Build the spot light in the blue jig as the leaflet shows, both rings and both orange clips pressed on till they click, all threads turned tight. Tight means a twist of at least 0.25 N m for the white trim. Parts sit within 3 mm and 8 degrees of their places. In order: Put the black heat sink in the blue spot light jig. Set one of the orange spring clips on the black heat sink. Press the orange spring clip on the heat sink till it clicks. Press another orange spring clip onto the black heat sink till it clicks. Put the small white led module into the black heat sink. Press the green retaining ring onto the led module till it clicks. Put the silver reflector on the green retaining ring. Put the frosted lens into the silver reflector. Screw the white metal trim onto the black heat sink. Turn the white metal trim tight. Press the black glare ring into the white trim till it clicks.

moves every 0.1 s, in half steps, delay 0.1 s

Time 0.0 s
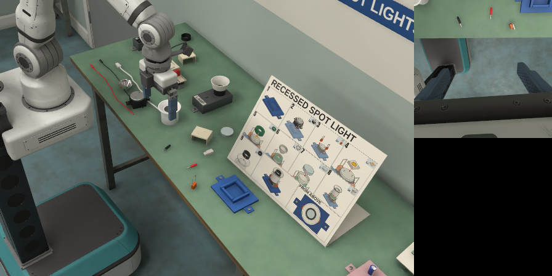C543 R476711504500600500562500422110e404610545

hold
R496500511
R491500527500502500500
R483500551500504500500
R476500574500506500500
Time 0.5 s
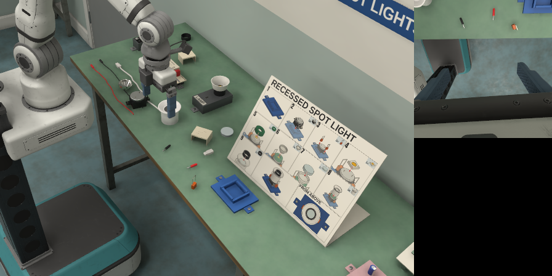C543 R475711507500600500561500421110e402609546

R469498595500508500500
R463498608500510500500
R460500615500510500500
R459502619500510500500
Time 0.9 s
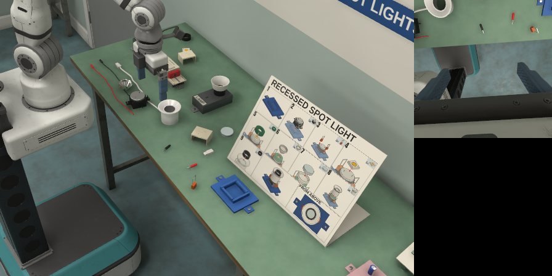C543 R467711531501600499556499417110e389606556

R461500620502510501500
R461500618502510501500
R461500618502510501500
R461500620502510501463
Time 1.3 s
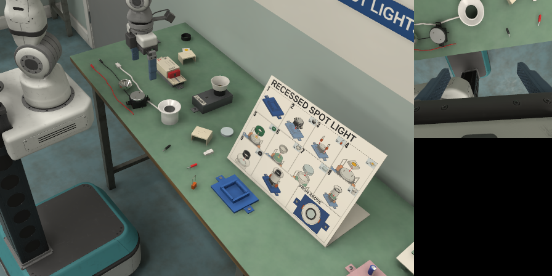C543 R459711556500600499549499413110e378606558

R462506616502510501500
R464518610502510501500
R469538595502510501500
R475556576502510501500
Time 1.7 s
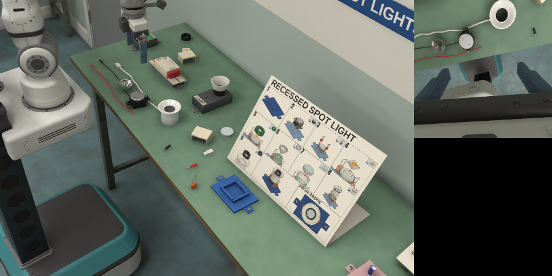C543 R452714577500600499544499410110e375606557

R484570554
R491576535502504501500
R494578519
R498574508
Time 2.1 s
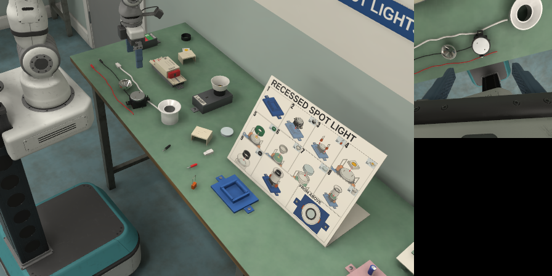C543 R449731587500600500539500408084e388606562

R501572503
R502570501
R500570500
R500568500
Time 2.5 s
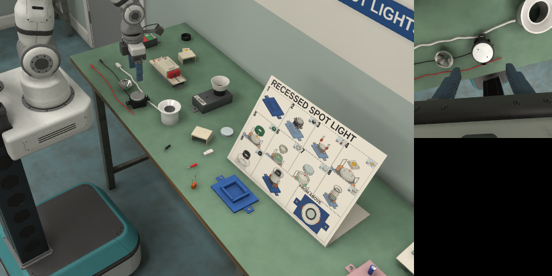C543 R449746588500600500539500408073e402609568

R500560500
R500546500
R500526500
R500510500
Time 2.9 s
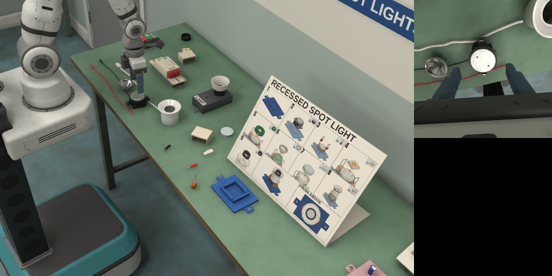C543 R449756588500600500539500408073e412612572

hold
hold
R498502499
R498518499
R500536500
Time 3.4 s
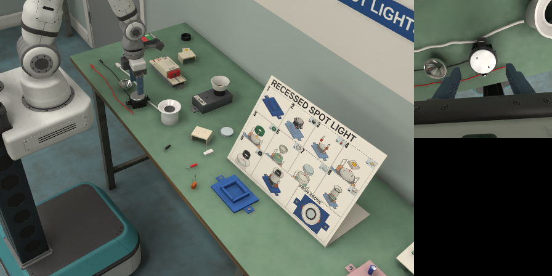C543 R449757588500600500539500408073e413613573

R500550500
R500554500
R500544500
R500530500
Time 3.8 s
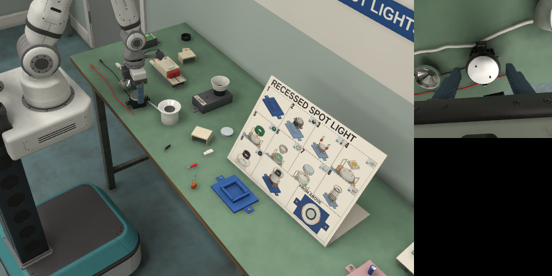C543 R449768588500600500539500408073e426619578

R500514500
hold
R500500500
R500500500500502500495
hold
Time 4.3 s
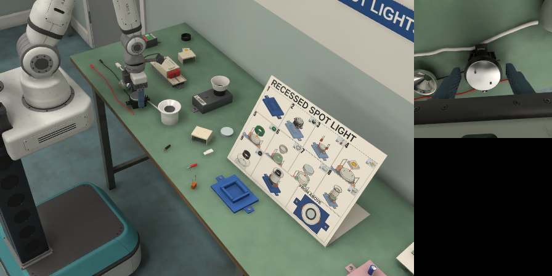C543 R449770587500600500539500408073e428621579

hold
R500500500500500500495
hold
R500500500500500500495
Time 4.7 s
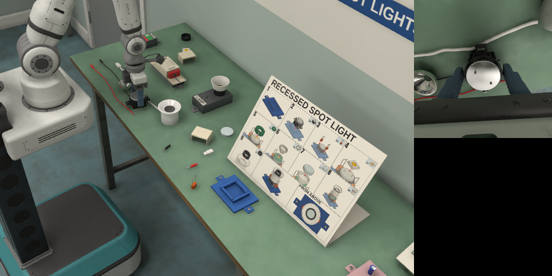C543 R449770588500600500539500408063e428621579

hold
R500500500500500500495
hold
hold
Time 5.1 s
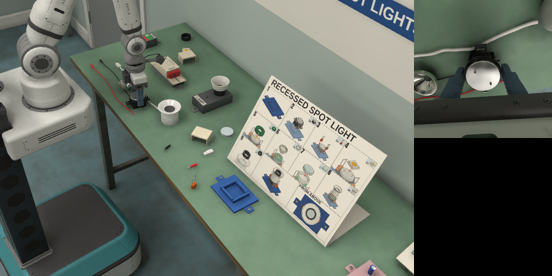C543 R449770588500600500539500408058e428621579

R500500500500500500505
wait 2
R500482500
R500460500
R502434494500502500500
R509416486500506500500
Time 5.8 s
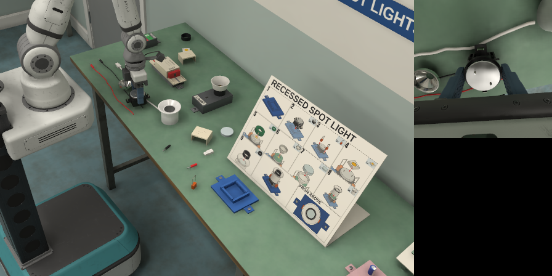C543 R449765588500600500539500408058e420616575

R528410465500514500500
R546416443500522500500
R563442422500532500500
R574470409498540499500
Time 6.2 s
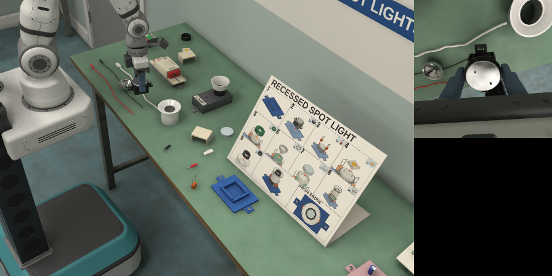C543 R454749581500600500530500405058e408610567

R580492402498542499500
R581498400498544499500
R579500400498544499500
R581502400498544499500
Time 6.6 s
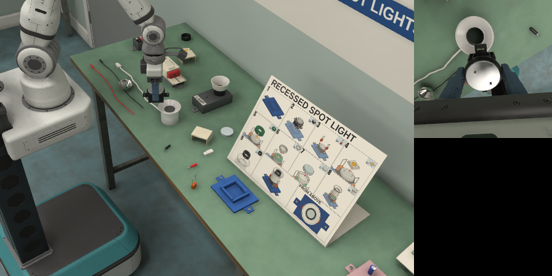C543 R470745561500600500501500400058e413612559

R580502402500544500500
R581502400500546500500
R581502400498546499500
R581502400498544499500
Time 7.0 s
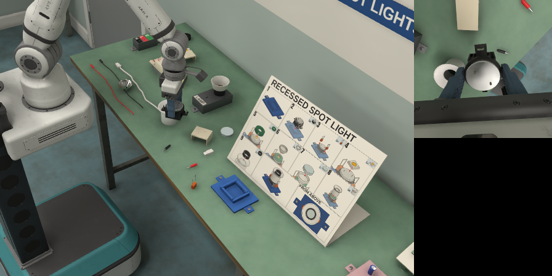C543 R489745537500600501465501406058e428618548

R583502401498544499500
R581500400498544499500
R581500400498544499500
R581500400498542499500
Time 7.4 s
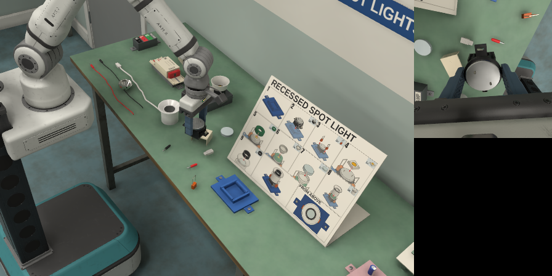C543 R503745519499600500440500420058e436625541

R581502400499538497500
R580504402499532497500
R575512407500524500500
R567526417500514500500
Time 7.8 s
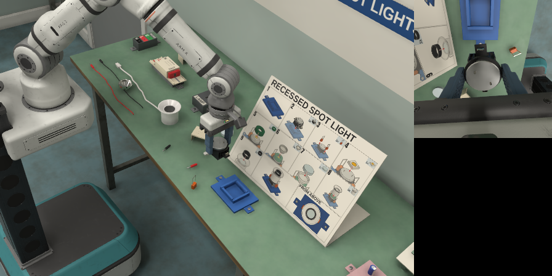C543 R520745498500600500421500439058e447637530

R550548438
R533562463
R516558482
R506542494
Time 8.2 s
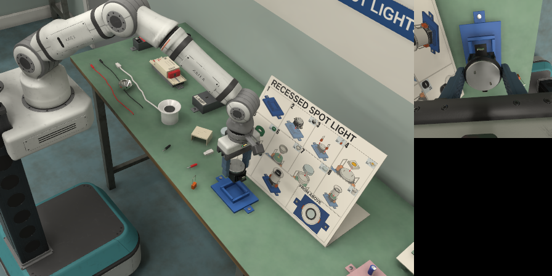C543 R531756484500600500417500444058e457654521

R500520500
hold
hold
hold
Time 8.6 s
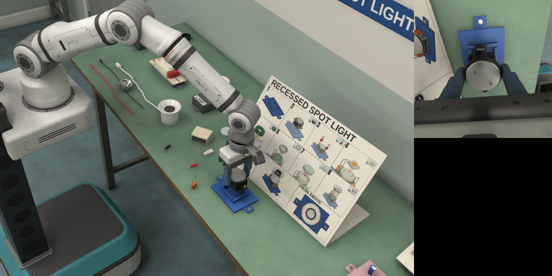C543 R532760484500600500417500444058e458656520

hold
R500510500500502500500
R498522499
R498526499
R498524499
